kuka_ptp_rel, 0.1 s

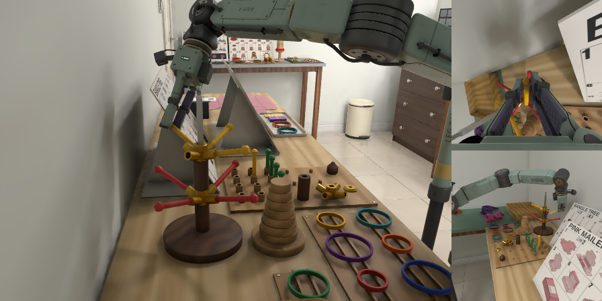R joints 15 110 97 69 104 98 -29, 757 -426 205, 56 20 -81, -60 -57 -56, 14. Torso joints 614. Base. Camera 1105 224 399, -57 -75 -34, -80 60 0

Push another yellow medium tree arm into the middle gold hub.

PTP_REL {A1 2.49, A2 -0.44, A3 1.42, A4 -6.27, A5 0.12, A6 0.82, A7 5.89}
GRIP(0.4)
